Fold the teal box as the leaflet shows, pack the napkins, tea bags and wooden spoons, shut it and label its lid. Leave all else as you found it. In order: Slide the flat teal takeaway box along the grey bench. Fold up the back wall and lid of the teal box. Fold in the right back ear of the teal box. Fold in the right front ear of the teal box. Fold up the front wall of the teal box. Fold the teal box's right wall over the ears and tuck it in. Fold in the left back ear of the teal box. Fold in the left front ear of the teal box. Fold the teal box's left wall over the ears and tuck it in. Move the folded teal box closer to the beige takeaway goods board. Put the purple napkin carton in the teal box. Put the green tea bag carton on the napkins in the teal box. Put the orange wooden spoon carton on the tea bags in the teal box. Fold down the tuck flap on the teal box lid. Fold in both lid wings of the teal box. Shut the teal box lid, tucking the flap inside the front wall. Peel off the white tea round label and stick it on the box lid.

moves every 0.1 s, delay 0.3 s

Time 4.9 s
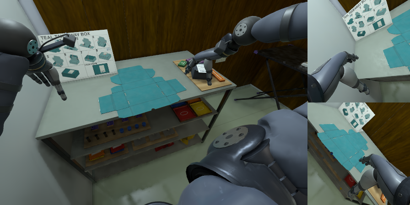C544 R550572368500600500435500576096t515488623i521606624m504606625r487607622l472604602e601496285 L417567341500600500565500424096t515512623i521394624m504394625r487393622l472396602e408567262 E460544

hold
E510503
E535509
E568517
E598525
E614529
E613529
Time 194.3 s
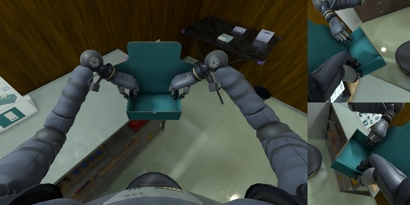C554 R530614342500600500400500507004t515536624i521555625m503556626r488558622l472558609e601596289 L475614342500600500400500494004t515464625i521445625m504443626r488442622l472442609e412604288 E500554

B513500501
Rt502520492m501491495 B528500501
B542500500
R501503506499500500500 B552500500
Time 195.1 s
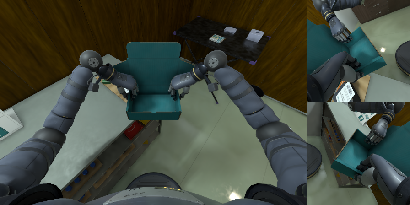C554 R530614343500600500400500506004t515536624i521555625m504556625r488558622l472558609e601596290 L474614342500600501400500494004t515463625i521445625m504443626r488442622l472442609e412604288 E500554

B521500500
B508500502
B500500508
B499500518
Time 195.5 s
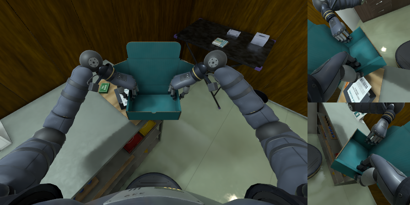C554 R530614342500600499400500506004t515536624i521555626m504556625r488558622l472558609e601596288 L474614342500600500400500494004t515463625i521445625m504443626r488442622l472442609e412604286 E500554

B499500529
L498501502 B500500539
R499500502 B500500548
R499499500 L498499499 B500500555
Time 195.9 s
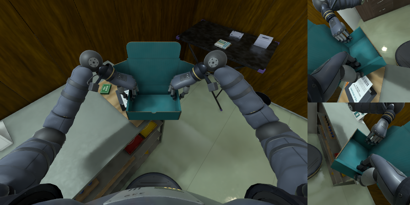C554 R530614343500600500400500506004t515536624i521555626m504556625r488558622l472558609e601597290 L474614342500600501400500494004t515463625i521445625m504443626r488442622l472442609e412604288 E500554

L498499498 B500500562
B500500568
R500500500 B500500573
L498500500 B500500577
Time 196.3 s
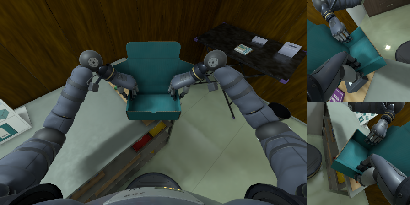C554 R530614343500600500400500506004t515536624i521555625m504556625r488558622l472558609e601596289 L474614342500600500400500494004t515463625i521445625m504443626r488442622l472442609e412604287 E500554

B500500579
B500500579
B500500577
B500500575
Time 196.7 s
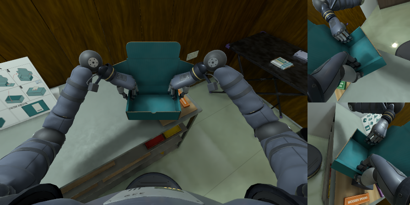C554 R529614343500600500400500506004t515536624i521555626m504556625r488558622l472558609e601596289 L474614342500600500400500494004t515463625i521445625m504443626r488442622l472442609e411604287 E500554

B500500572
B500500567
B500500560
L500500500 B500500552
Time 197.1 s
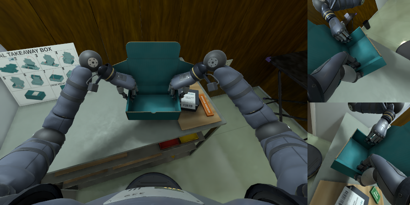C554 R529614343500600500400500506004t515536624i521555626m504556625r488558622l472558609e601596290 L474614342500600500400500494004t515463625i521445625m504443626r488442622l472442609e412604287 E500554

B500500544
B500500535
L501499500 B500500525
R502500500 B500500514
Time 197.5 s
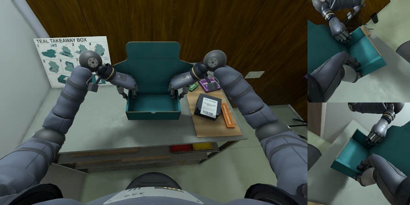C554 R530614343500600500400500506004t515536624i521555626m504556625r488558622l472558609e601596290 L474614342500600500400500494004t515463625i521445625m504443626r488442622l472442609e412604287 E500554

R503500499
hold
hold
L500500500
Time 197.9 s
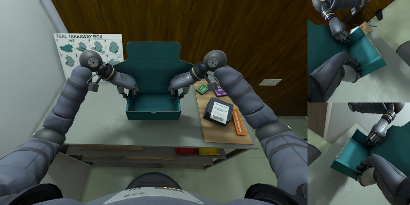C554 R530614343500600500400500506004t515536624i521555626m504556625r488558622l472558609e601596290 L474614342500600500400500494004t515463625i521445625m504443626r488442622l472442609e412604287 E500554

L499500500
hold
Rt502519493m501490495
hold
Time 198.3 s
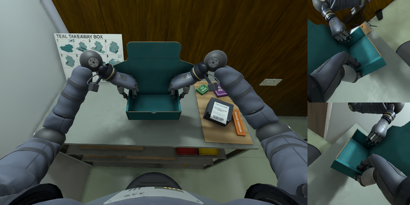C554 R530614342500600500400500506004t515536624i521555626m504556625r488558622l472558609e601596289 L474614342500600500400500494004t515463625i521445625m504443626r488442622l472442609e412604287 E500554

hold
R500508505500500500500 L500508506500500500500
R500516512 L500516512
R500524518 L500524518
R500529522 L500529522
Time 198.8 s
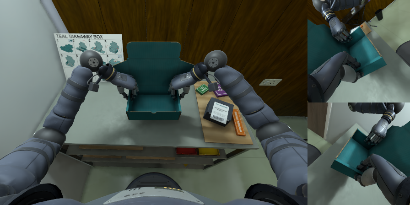C554 R530614343500600500400500506004t515536624i521555626m504556625r488558622l472558609e601596289 L474614342500600500400500494004t515463625i521445625m504443626r488442622l472442609e412604287 E500554

R501531523 L500531524
R501530523501501500500 L499530523
R500528520 L500529521500498500500
R500526517 L499526518
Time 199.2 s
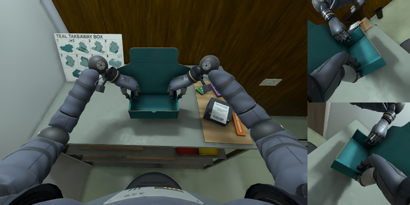C554 R530626351500600499400500506004t515536624i521555625m504556625r488558622l472557609e598598290 L474625350500600500400500494004t515464625i521445625m504443626r488442622l472442609e414605288 E500554

R501520511 L499520512
R501514505 L499515505
R501512501 L500512501
R501510500500501500500t501515495i499493497m500492496l500499500 L499510500t503482494i499508497m501506498r500502499l500502499
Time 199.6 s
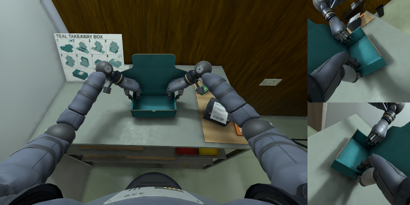C554 R530638359500600500400500506004t515536624i521555625m504556625r488558622l472557609e592600293 L474637359500600499400500494004t515464625i521445625m504443626r488442622l472442609e419605291 E500554

R500506500t500505499i500498499m500497499r500499500 L499506500t501494498i500503499m500502499r500501500l500501500
Rt500499500i500501500m500501500r500501500l500501500 Lt500501500i500499500m500499500r500499500l500499500
Rt500498500i500502500m501502500r500502500l500502500 Lt500502500i500498500m500498500r500498500l500498500
Rt500497500i500503500m500503500r500504500l500502500 Lt500503500i500497500m500497500r500497500l500497500
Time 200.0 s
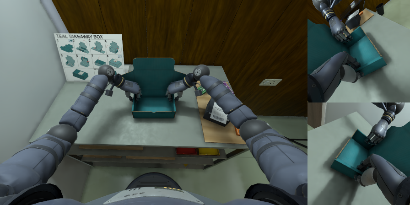C554 R530642360500600500400500506005t515535624i521555625m504556625r488558622l472558609e590601293 L474642360500600500400500494005t515464625i521444625m504443626r488442622l472442609e420606291 E500554

Rt500496500i500504500m500504500r500505500l500504500 Lt500504500i500496500m500496500r500496500l500497500
Rt500490500i500513500m500512500r500510500l501509500 Lt500510500i500488500m500489499r500490499l500489500
Rt500493500i500511500m500510500l500508500 Lm500490499l500491500
Rl500508500 Li500493500l500493500
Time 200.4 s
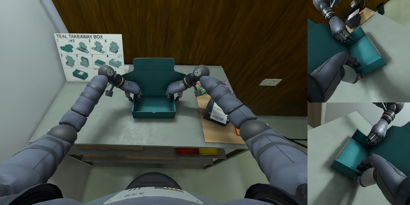C554 R530643360500600500400500507011t515532624i521558625m504559625r488561622l472560610e590601293 L474643360500600500400500493011t515467625i521441626m504440626r488439622l473439609e420606290 E500554

Lt500502499m500499500
hold
hold
Lr500501500
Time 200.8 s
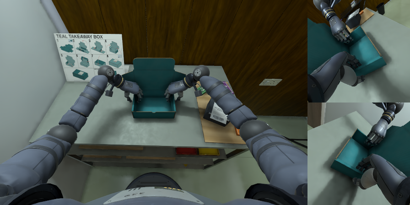C554 R530643360500600500400500507029t515525624i521569625m504569625r487570622l472570610e590601293 L474643360500600500400500493030t515475625i521431626m504430625r488430621l473429609e420606290 E500554

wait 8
R500499499
hold
hold
R500500500
R500498500 L500499500
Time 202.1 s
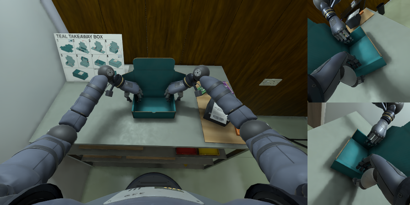C554 R530642360500600500400500507030t515524624i521569625m504569625r487570622l472571610e591601293 L474643360500600500400500493030t515476624i521431626m504431625r488431621l473429609e420606290 E500554

R500490500 L500492500
R501480500t500496500i500503500m500503500r500503500l500504500 L500482500
R503470499t500488500i500512500m500512500r500512500l500512500 L499473499
R509464496500501500500t500480500i500520500m500518500r500518500l500519499 L497469498500498500500
R522465492500502500500t500475500i500524500m500524500r500523500l500521496 L488474494500493500500
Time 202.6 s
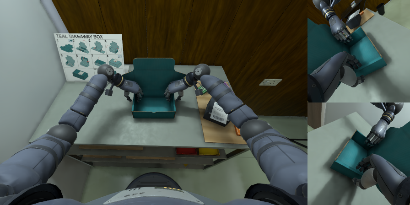C554 R530640360500600500400500507030t515524624i521569625m504570625r487570622l472572610e591600293 L474640360500600500400500493030t515476624i521431626m504431625r488431621l473429609e420606290 E500554

R533468487500503500500t501476499i500522500m500526500r500522500l500518494 L478482490500488500500
R539469484500504500500t501483498i500514499l500513494 L472488487500485500500
R540470483500504500500i500508498r500509499l500507496e529491483 L470491486500484500500
R540471484499504500500r500505499l499504498 L470493486500484500500
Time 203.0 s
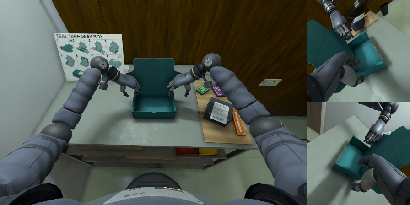C554 R537625357500600500400500509077t515501625i521594626m504593626r487593622l472594607e597596293 L470629358500600500401500486030t515476624i521431626m504431625r488431621l473429609e417604291 E500554

R538472485499503500500 L472494487500485500500
R530478489500502500500r500502500 L479496490499488500500
R521485492500502500500 L486497493499492500500
R511493496 L493499497500496500500
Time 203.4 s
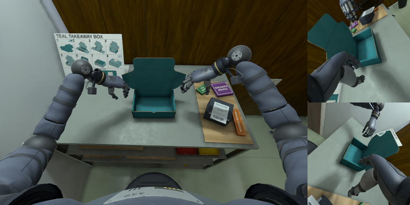C554 R555611350500600500401500515096t515488623i521602625m504606626r487606621l472604602e610592285 L457625352500600501407500462030t515476624i521431626m504431625r488431621l473429609e406606281 E500554

L497500500
hold
hold
hold
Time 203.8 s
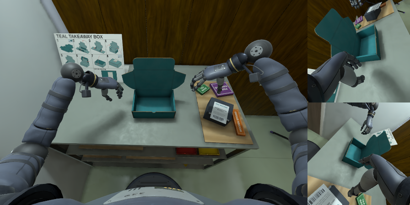C554 R562606347500600501402499517096t515488623i521601626m504606626r487607622l472604602e617588281 L452624350500600500412500453030t515476624i521431626m504431625r488431621l473429609e401606275 E500554

hold
hold
hold
hold
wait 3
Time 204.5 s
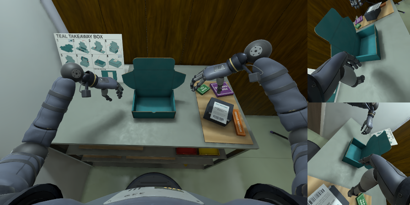C554 R562606347500600500401500517096t515488623i521602626m504606626r487607622l472604602e617588281 L452624350500600500412500453030t515476624i521431626m504431625r488431621l473429609e401606275 E500554

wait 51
Ri500504499
hold
hold
hold
hold
hold
hold
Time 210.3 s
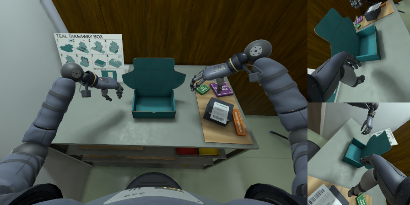C554 R562606347500600500401500517096t515488623i521606624m504606626r487607622l472604602e617588281 L452624350500600500412500453030t515476624i521431626m504431625r488431621l473429609e401606275 E500554

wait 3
R498499501501499501500
R495498503502498503500
R492497504504497506500e499501500
R489496506506496508500e501500498
R486495509509495511500e501501498
R483492511511495513500e500502498
R482489513513495515500e500502498
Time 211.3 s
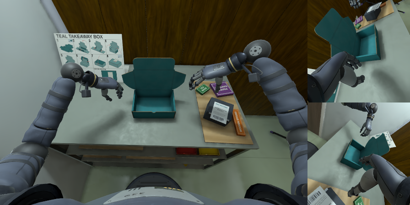C554 R560605349495600504401494514096t515488623i521606624m504606626r487607622l472604602e616588281 L452624350500600500412500453030t515476624i521431626m504431625r488431621l473429609e401606275 E500554

R481486517516496517500e500502497
R483483520518498518500e500503497
R486480523519501519500e500503497
R489478526520504520500e501503496
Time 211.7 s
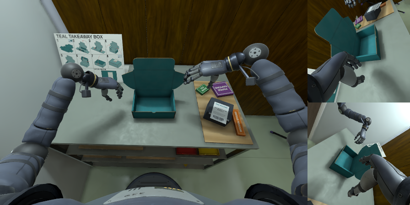C554 R552602354475595518403474504096t515488623i521606624m504606626r487607622l472604602e616589280 L452624350500600500412500453030t515476624i521431626m504431625r488431621l473429609e401606275 E500554

R495476530521508519500e501503496
R503476534522513517500e500504496
R512477538521518516500e500504496
R522482540519522514500e500504496
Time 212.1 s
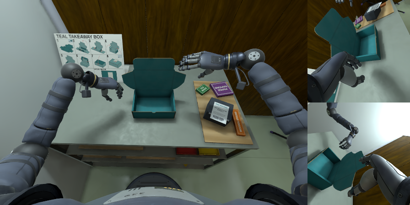C554 R544592365451575544415448493096t515488623i521606624m504606626r487607622l472604602e616590279 L452624350500600500412500453030t515476624i521431626m504431625r488431621l473429609e401606275 E500554

R533489541516526510500e500505495
R542498541512530506500e499505495
R550508538507533503500e499505495
R557512533501535502500e499504496
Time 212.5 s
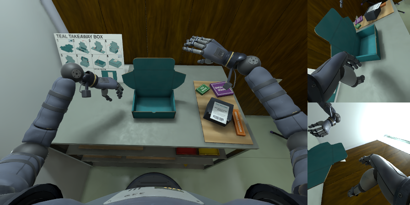C554 R549581383452545575428431495096t515488623i521606624m504606626r487607622l472604602e617591278 L452624350500600500412500453030t515476624i521431626m504431625r488431621l473429609e401606275 E500554

R559511528495534505500
R559514522490532507500e499501502
R555523514485529507500e499501502
R549534505480526505500e498500502
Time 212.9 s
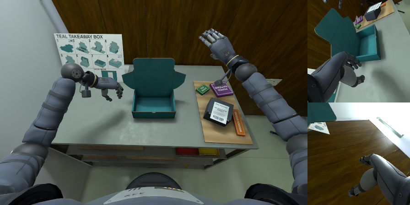C554 R572583400491534594436426521096t515488623i521606624m504606626r487607622l472604602e616593276 L452624350500600500412500453030t515476624i521431626m504431625r488431621l473429609e401606275 E500554

R542540497476523504500e498500502
R535542490474519504500e498500503
R533534487474515506500e499498504
R532522486476512509500e499495506
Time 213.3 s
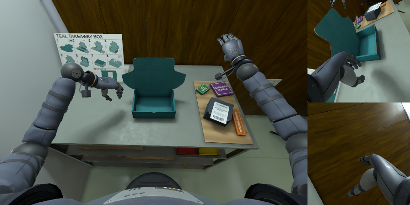C554 R598594406527555579461431561096t515488623i521606624m504606626r487607622l472604602e616593277 L452624350500600500412500453030t515476624i521431626m504431625r488431621l473429609e401606275 E500554

R526514484478509511500e500493507
R517510483480505512500e500494506
R509508482481501512500e499495506
R502505482483498511500e499495506
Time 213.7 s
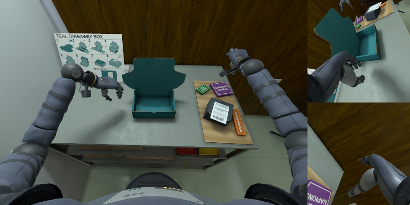C554 R614611400535582545484458589096t515488623i521606624m504606626r487607622l472604602e616592279 L452624350500600500412500453030t515476624i521431626m504431625r488431621l473429609e401606275 E500554

R497503484486496511500e500495505
R495501485488495511500e500496505
R494498487490494509500e500495504
R493498489492494508500e499496503
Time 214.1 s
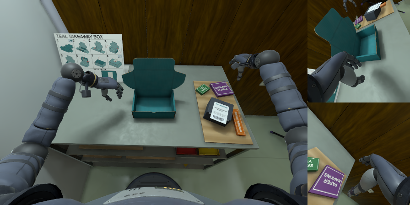C554 R618615391520596518492483598096t515488623i521606624m504606626r487607622l472604602e615589281 L452624350500600500412500453030t515476624i521431626m504431625r488431621l473429609e401606275 E500554

R494497491494495506500e499498502
R496497493496497505500
R498498496498498503500
hold
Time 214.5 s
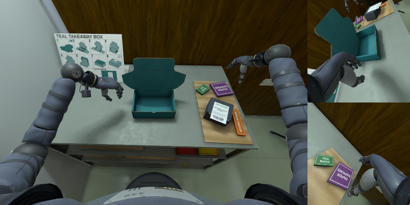C554 R615615385505600504485497599096t515488623i521606624m504606626r487607622l472604602e615588283 L452624350500600500412500453030t515476624i521431626m504431625r488431621l473429609e401606275 E500554

R500500500
hold
hold
hold
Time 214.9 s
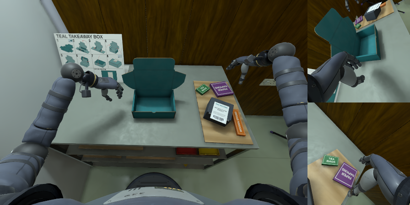C554 R613614383500600500481500598096t515488623i521606624m504606626r487607622l472604602e615587283 L452624350500600500412500453030t515476624i521431626m504431625r488431621l473429609e401606275 E500554

R500506501t500506501i500493501m500495499r500495500l501497502
R500513501
R501521502m500495500r500495500l500497502
R502525504m500497500r500497500l500497501
R501522503
R500516502
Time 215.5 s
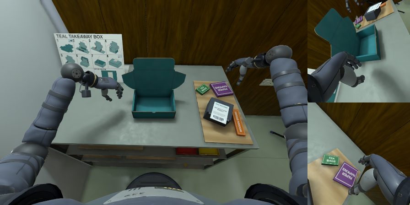C554 R613618383500600500481500598092t516494624i521599625m504602625r487602622l472602604e615588283 L452624350500600500412500453030t515476624i521431626m504431625r488431621l473429609e401606275 E500554

R500508501500500500500
hold
hold
hold
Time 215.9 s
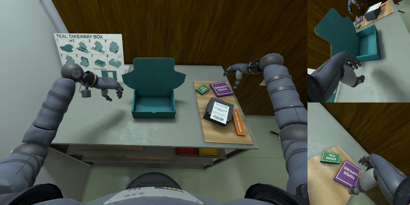C554 R614627384500600500481500598090t516494624i521599625m504600625r487600622l473596607e613591283 L452624350500600500412500453030t515476624i521431626m504431625r488431621l473429609e401606275 E500554

Rt500497500i500506499m500502500
Rt500487496i500514494m500510496r500506498l499506497
Rt500478490i500522488m500520491r500516493l499510495
Rt499477486i500522486m500521489r500521490l498518488
Rt499482487i500513491m500519488r500520488l497523481
Rt499492492i500509493m500512492
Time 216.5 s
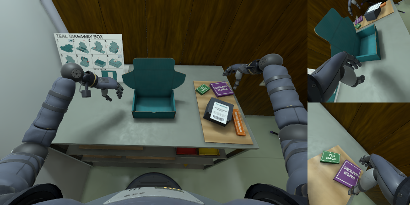C554 R614627384500600500481500598096t515489623i521605624m504603624r487601621l473597606e613591283 L452624350500600500412500453030t515476624i521431626m504431625r488431621l473429609e401606275 E500554

Rt500496496i500505496m500507495r500508494
Rt501499498r500506496
R500501500t501503502i500495504m500495504r500497503l501497503
R500507501t500511509m500489509l501496504
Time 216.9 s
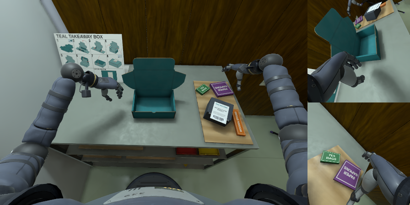C554 R614627384500600500481500598096t515465608i521626610m504627610r487625609l471618591e613591283 L452624350500600500412500453030t515476624i521431626m504431625r488431621l473429609e401606275 E500554

R500515503t500510508i500494504m500495504
R500525506t500503503i500495504m500495504r500495504
R499532508t500499500r500496504
R498532510t500499499i500497503
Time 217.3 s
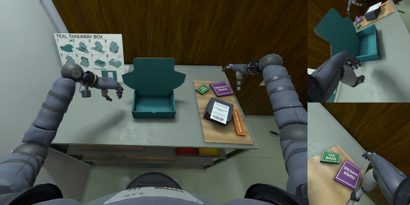C554 R614628385500600500481500598096t515468610i521625611m504625613r487626609l472617593e612591284 L452624350500600500412500453030t515476624i521431626m504431625r488431621l473429609e401606275 E500554

R498528511t500502501
R498523509t500500499m500499501r500499500
R499519506t500504502i500496502m500498501
R500517502t500501501i500499500m500499500
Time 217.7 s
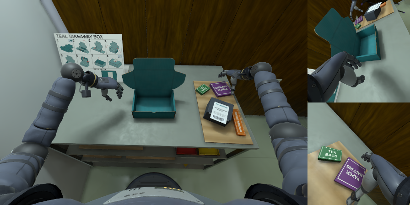C554 R613641388500600500481500598096t515472614i521620615m504620617r487621613l472615594e607593287 L452624350500600500412500453030t515476624i521431626m504431625r488431621l473429609e401606275 E500554

R500514500m500500499
R500508500
Ri500501500m500501500
hold
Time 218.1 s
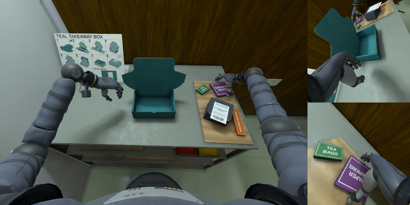C554 R613650391500600500481500598096t515475615i521617617m504618618r487620614l472615594e603593291 L452624350500600500412500453030t515476624i521431626m504431625r488431621l473429609e401606275 E500554

Rt500502501i500497502m500497502r500496503l500496503
Rt500505503i500495504m500495504r500495503l500495504
Ri500495504r500495503l500495504
Rt500504502i500494503m500495503r500495503l499492505
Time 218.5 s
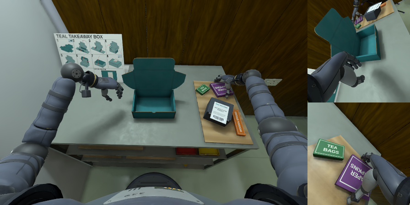C554 R613652391500600500481500598096t515475616i521619616m504619617r487620614l472615594e602594291 L452624350500600500412500453030t515476624i521431626m504431625r488431621l473429609e401606275 E500554

Ri500492504m500494503r500496503l499493505
Rt500502501i500493504m500494503r500496503l500495503
Rt500502502m500495503r500495503l500499501
Rt500505503i500500499m500495502r500494502
